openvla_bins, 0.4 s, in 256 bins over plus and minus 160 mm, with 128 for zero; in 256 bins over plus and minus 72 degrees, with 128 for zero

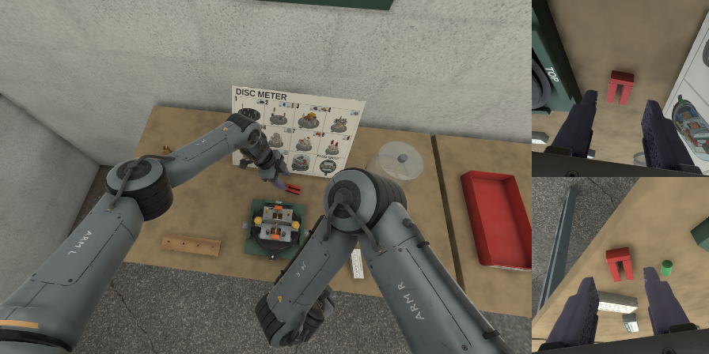R 164 319 703, 40 8 91, -61 -72 33, 46. L 63 11 839, 48 49 73, 30 -87 39, 46. Base. Head 7 66. Camera 836, 0 -41 -91

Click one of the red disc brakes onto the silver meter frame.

128 128 128 128 128 128 125 139 139 144 128 128 129 124 128 128 128 128 128
